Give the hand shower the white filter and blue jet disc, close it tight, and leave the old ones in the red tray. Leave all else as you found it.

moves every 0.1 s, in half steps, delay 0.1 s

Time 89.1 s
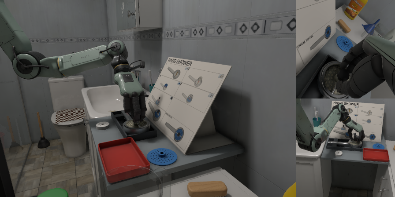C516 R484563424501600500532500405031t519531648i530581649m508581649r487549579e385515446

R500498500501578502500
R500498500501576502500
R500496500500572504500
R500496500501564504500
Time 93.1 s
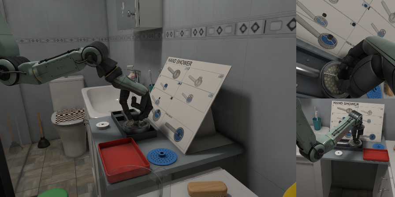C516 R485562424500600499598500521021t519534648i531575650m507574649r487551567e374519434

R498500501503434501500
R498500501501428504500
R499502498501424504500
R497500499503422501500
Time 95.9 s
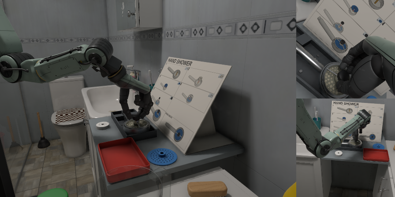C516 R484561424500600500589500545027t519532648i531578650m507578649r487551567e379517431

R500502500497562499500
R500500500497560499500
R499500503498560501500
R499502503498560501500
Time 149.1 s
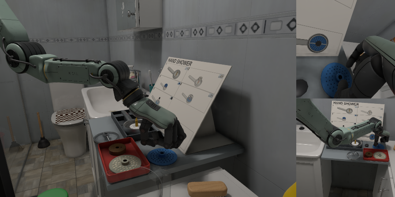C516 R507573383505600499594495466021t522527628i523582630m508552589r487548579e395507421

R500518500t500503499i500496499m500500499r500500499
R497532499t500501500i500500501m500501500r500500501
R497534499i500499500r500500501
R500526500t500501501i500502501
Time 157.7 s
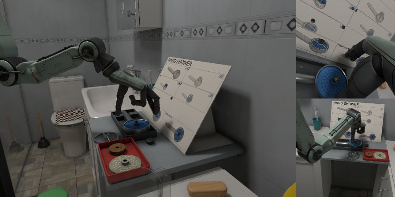C516 R485557423505600501600495503115t520487647i530624650m508626650r487548580e371520436

R431496478500474504500t500513501i500492500m500490500
R415508476500468504500t500511500i500493499m500490500
R410514474500466504500t499511500i500493499m500489500
R415516476500468506500t500511500i500491500m500489500
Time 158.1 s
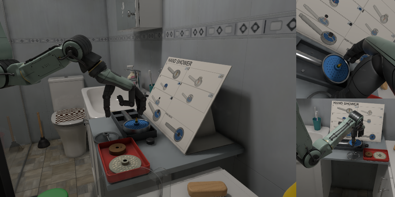C516 R471557419503600500598497521093t520502649i530613650m508615650r487548580e363522435

R441530483500476504500t500511500i501490500m500489500
R468546489500486504500t500511500i500490500m500490500
R485544495t500510500i500490500m500490500
R497532499t500509500i500490500m500490500
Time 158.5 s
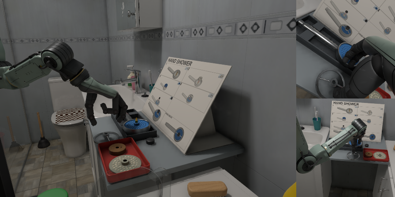C516 R458563415501600500592499538065t520516649i531601650m508601650r487548580e356524435

R500518500t500508500i500489500m500489500
Rt500508500i500489500m500489500
Rt500508500i500489500m500489500
Rt500502500i500494500m500495500
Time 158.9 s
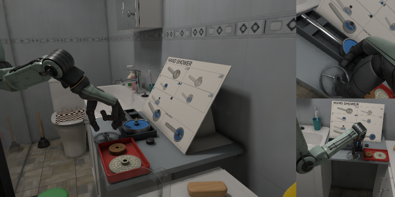C516 R457568415500600500592500539041t519527649i531587650m508587650r487548580e355524435

Rt500503500i500496500m500496500
R500504500t500503499i500497499m500497499
R498518501t499500500i500499500m500499500
R498532501t500501500i500499500m500499500
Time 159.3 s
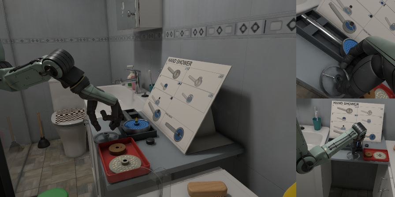C516 R457568415500600500592500539028t520532648i531579650m508580650r487548580e355524435

R500534500t501508499i500496499m500496499r500500498
R500528500t500501500i500501500m500501500r499500500
R500514500i500502500m500502500r500500501
Rr500500501
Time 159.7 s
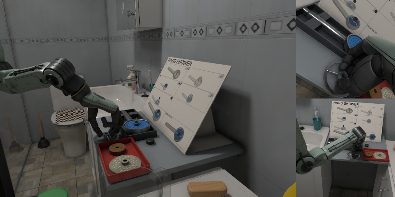C516 R457575415499600500592500539022t520537648i531577649m508577649r487548579e354524436

hold
R500500500
Rt500502500i500499500m500499500
Rt500505500i500496500m500495500
Ri500496500
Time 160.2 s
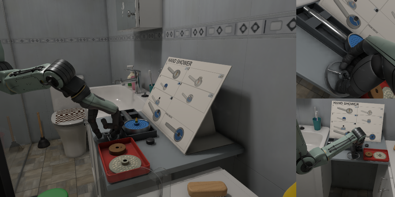C516 R457575415500600500592500539026t519534648i531579650m508579650r487548580e354524436

Rt500504500i500496500m500495500
Rt500504500i500496500m500495500
Rt500499500i500496500m500501500
Ri500495500m500501500
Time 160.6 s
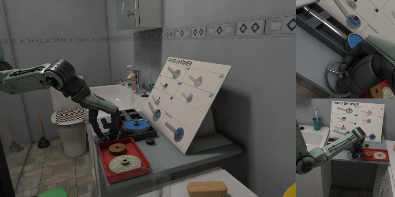C516 R457575415500600500592500539017t520538649i531574650m508574650r487548580e354524436

Ri500495500
Rt500504499i500500499m500498499
Rt501509498i500500499m500496498r500500497
Rt501507499i500501500m500497499r500500496
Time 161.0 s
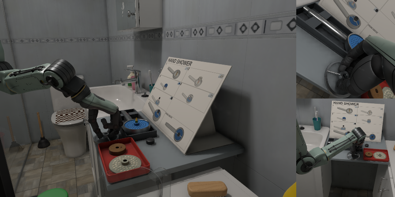C516 R457575415500600500592500539017t519537649i531571650m508575650r487548580e354524436

Ri499499500
Rt500505499i499497499m500497499r500500497
Rt500506499m500496499r500500497
Rt500506498r500500497
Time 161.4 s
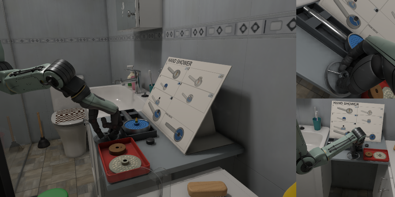C516 R457575415500600500592500539016t520539649i531572650m508575650r487548575e354524436

R500496500r500501497
R500472500r500501497
R500446500
R504424500t501507498r500501497
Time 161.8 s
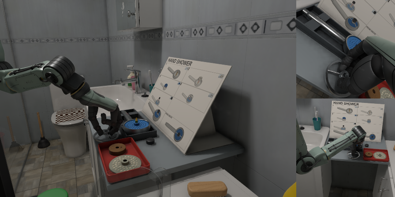C516 R457571415500600500592500538015t520539648i531572650m509575650r487549571e354524436

R513416506t501508498i500497499m499495498
R543436515t501509498i499496499r500501498
R572464523r500502499
R582488527t500507498i499497499
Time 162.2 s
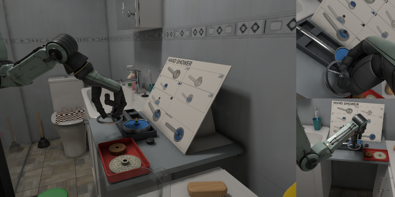C516 R464556417500600500592500538015t520539648i531572650m508574650r487551568e360523434

R580500526t500508498i500496499
R565504523t500509498m500495498
R552504518
R538504513
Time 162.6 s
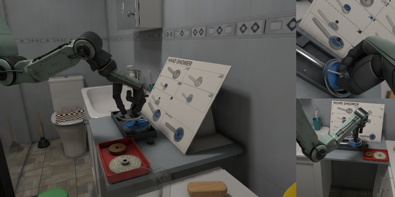C516 R480556423499600500592501539015t519539648i531571650m508574650r486552568e374519432

R527502508
R515502505t501507498i499497499
Rt501505498i499498499m500496498
hold
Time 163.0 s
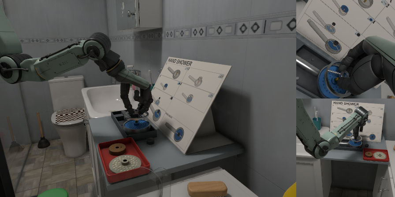C516 R485557424499600500592501539015t519539649i531572650m508574650r486552568e378517431

hold
R498514501m500497499
R500526500
R500530500
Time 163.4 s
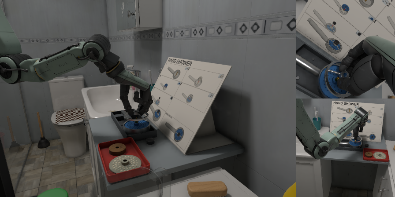C516 R485559424499600500592500539015t520538648i530572649m508574649r486552568e378517432

R500528500
R498528501
R498522501
R498512501
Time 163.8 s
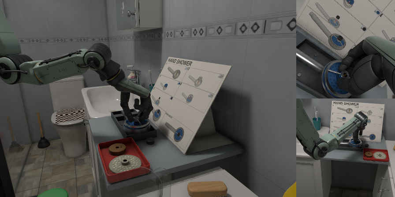C516 R485565424499600500592500539015t520538648i530572649m508574649r486552568e377518432

R500504500
hold
Rt499506499r500499500
Rt499505499m500497499
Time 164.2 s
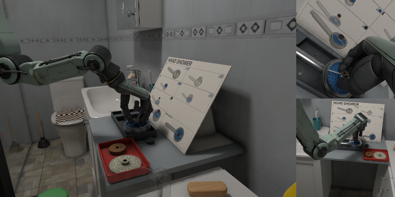C516 R485566424500600500592500539015t520538648i530572649m508574649r486552568e377518432

Rt500502500i500499500m500499500r499500500
Rt501500500i500501500m500501500r500501500
Rt501499500
Ri500501500m500501500
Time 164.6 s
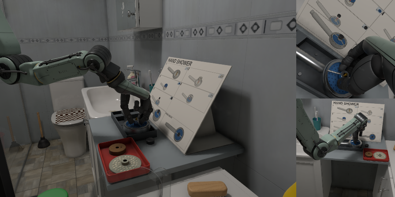C516 R485566424500600500592500539017t520537649i531572650m508575650r486552568e377518432

Rt500499500i500501500m500501500
R500494500500498500500t500497500i500503500m500503500
R501470497t500494500i500508500m500506500r500498503
R505446491i500508500r500497507
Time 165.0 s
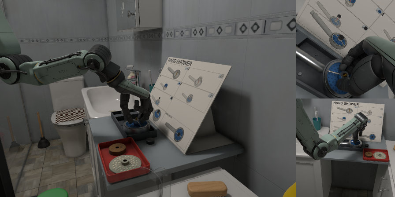C516 R484565424500600500592500539022t520535649i531575650m508578650r487552568e377518432

R524456464500492500500m500504500r500497508
R547480436500484500500t500498500r500499507
R555502422500482500500r500499505
R552514425500484500500r500500503
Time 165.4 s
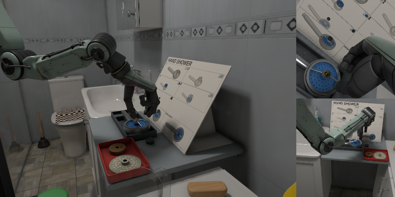C516 R491557415500600500589500546033t520530649i531582650m508583650r487549577e385513427

R537530446500488500500
R519544473
R506546489499498498500
R501536497
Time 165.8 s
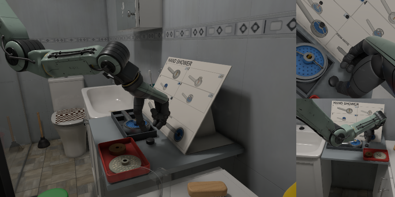C516 R498565405499600501585500553033t520530649i531582650m508583650r487549579e396505418

R500520500
hold
hold
hold
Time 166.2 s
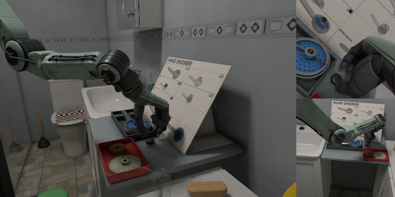C516 R498569405500600500585500553033t520530649i531582650m508583650r487549579e397504418

R499520503
R497536503
R498536501
R500526500
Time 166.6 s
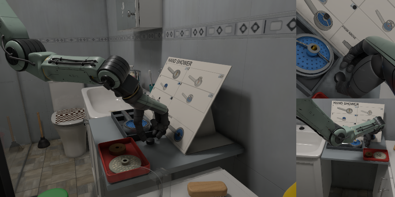C516 R498574405500600500585500553033t520530649i531582650m508583650r487549579e397504418

R500514500
R498504501
hold
hold
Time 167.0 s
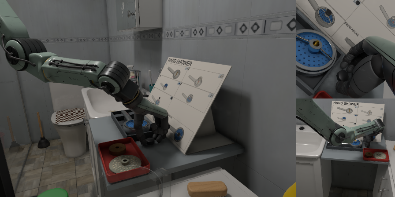C516 R498576405500600500585500553033t520530649i531582650m508583650r487549579e397504418

Rt500501500m500498500
Rt500505500i500496500m500495500
Rm500495500
Rt500504500i500496500m500495500
Rt500504500i500496500m500495500
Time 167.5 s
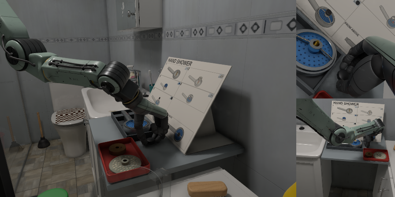C516 R498576405500600500585500553025t520534649i531578650m508578650r487549579e397504418

Rt499500500i500501500m500499500
Rt500505499i500499500m500499499r500500499
Rt501509497i499497499m500497498r500500496
Rt501511497i499495499m500495498
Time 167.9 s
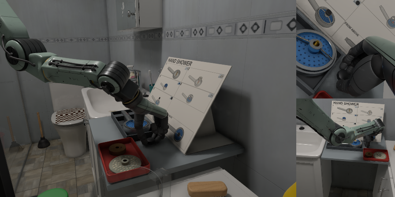C516 R498576405500600500585500553024t520534649i531578650m508577650r487549579e397504418

Rr500500496
Rt500510498i500494499m500494498r500500497
Rr500500497
Rr500501497
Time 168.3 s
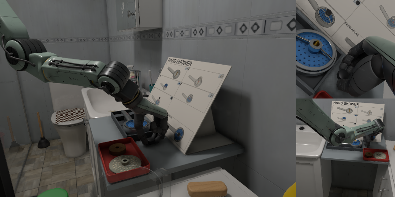C516 R498576405500600500585500553022t520536648i531577650m508576650r487549574e397504418

R500494500r500501497
R500472500
R500446500r500501497
R499422503500496500500
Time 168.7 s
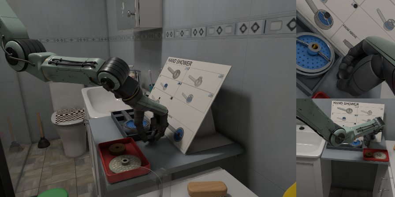C516 R498572405500600500585500553022t520535648i531577650m509576650r487550570e397505418

R496412506500490500500
R491434515501470502500t501511497r500501499
R484464524501450502500
R483488528501440502500
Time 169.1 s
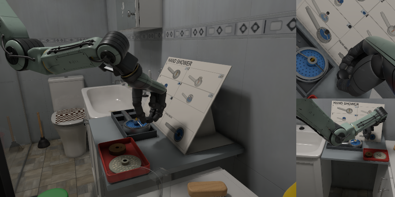C516 R496556407501600500575500566022t520536648i531577650m509576650r487551568e397504418

R482500529501438502500
R480504532501438502500
R479504532501438502500
R480502530501438502500
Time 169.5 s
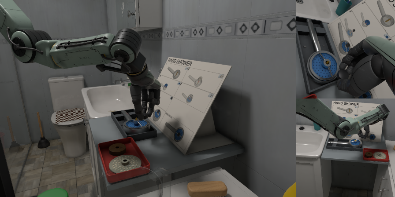C516 R492556414500600500537500593022t520536648i531577650m509576650r487551568e405498416

R480502530501438502500
R482504529501442502500
R483504526501448502500
R484502524501456502500
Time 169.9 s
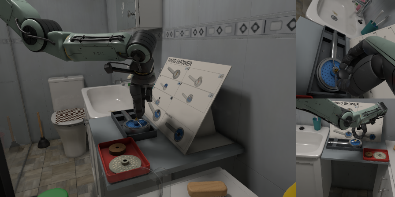C516 R488557420500600500493500600022t520536648i531577650m509576650r487551568e413490417

R486500519500464500500
R491500515500472500500
R493502509501482502500
R497500503501490502500
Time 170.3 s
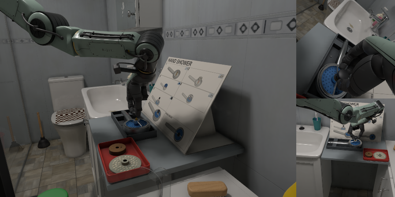C516 R485557424500600500468500595022t520536648i531577650m509576650r487551568e418485420

hold
Rt502510497
hold
R500502500500502500500
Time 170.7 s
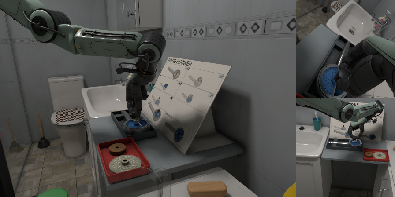C516 R485557424500600500465499594022t520536648i531577650m509576650r487551568e420483420

R500510500500506500500
R500516500500512500500
R500516500500512500500
R501514497499508498500
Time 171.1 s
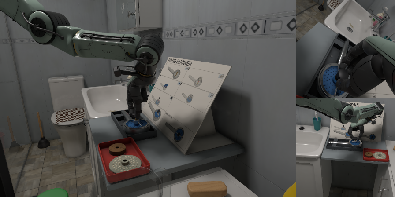C516 R485560424499600500471499596022t521536648i531577650m508576650r487551568e419484420

hold
hold
hold
R498500501500506500500
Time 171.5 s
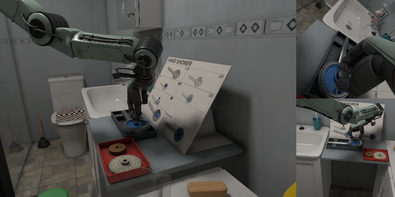C516 R485561424500600500473500596022t521535648i531577650m508576650r487551568e418485419

R498500501500512500500
R498502501500522500500
R500502500500534500500
R500500500500548500500
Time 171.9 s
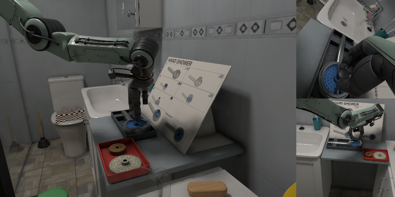C516 R485561424500600500486500599022t520535648i531577650m509576650r487551568e415489420

R500500500500558500500
R500502500500562500500
R498502501499568498500
R498500501499576498500
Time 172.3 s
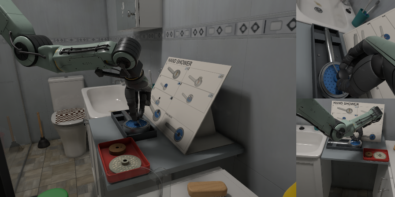C516 R485561424499600500530500595022t520535648i531577650m509576650r487551568e402501421

R500500500500582500500
R501502502500578500500
R501502502499574498500
R500500500499572498500
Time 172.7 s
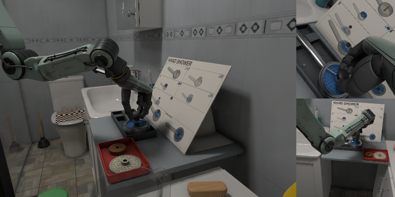C516 R485561424499600501578500562022t520535648i531577650m509576650r487551568e386513427

R500500500497568499500
R503502501497564499500
R503500501499564498500
R500500500500562500500
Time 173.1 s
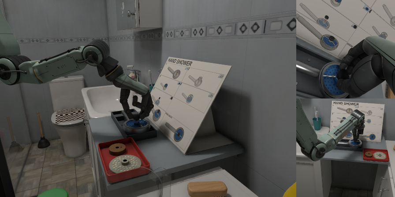C516 R485561424500600501599500515022t520535648i531577650m509576650r487551568e375519434

R500502500498560501500
R503500501497562499500
R501500502497562499500
R500500500498562501500
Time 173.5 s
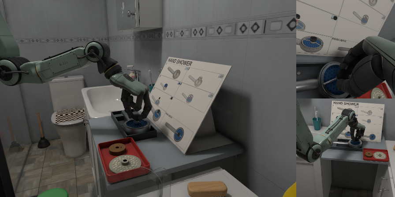C516 R485561424501600501595500468022t520535648i531577650m509576650r487551568e371520438

R502500499499562503500
R503500501499564503500
R503500501498568501500
R502500499498570501500
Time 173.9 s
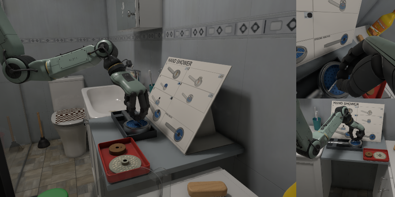C516 R485561424501600501569500428022t520535648i531577650m509576650r487551568e375519442

R501500502499572503500
R501500502499576503500t501510498i498495498m499496499
R502500499499580503500
R502500499499582503500
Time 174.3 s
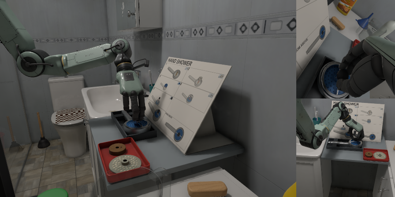C516 R485561424501600501519500402022t520535648i531577650m508576650r487551568e387514446

R500500500499580503500
R500500500500576504500
R499498498500562504500
R499498498501532502500
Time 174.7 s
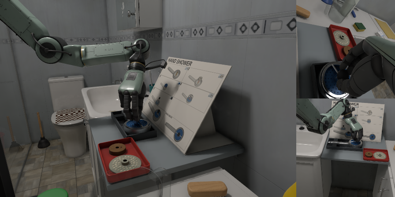C516 R485561424501600500462500408022t520535648i530577649m508576650r487551568e405502448

R499498498501510502500
hold
hold
R500500500
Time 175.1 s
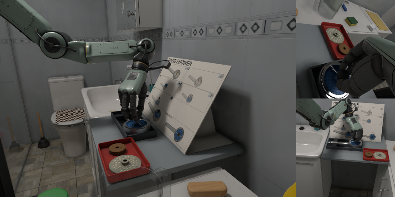C516 R485561424500600500453500412022t520535648i530577649m508576650r487551568e410497448

R500500500500498500500t501507499i500497499m500498499
R500502500500496500500t500501500i500499500m500499500
R500506500500490500500t500499500i500501500m500501500
R498506501500478500500
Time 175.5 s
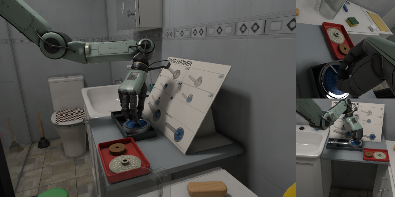C516 R485561424500600500456500410024t519534649i530577650m508576650r487551568e410498448

R498506501500460500500t500499500i500501500m500501500
R500504500500440500500t500499500i500501500m500502500
R500502500500426500500t500498500i500502500m500503500
R498500501499420498500
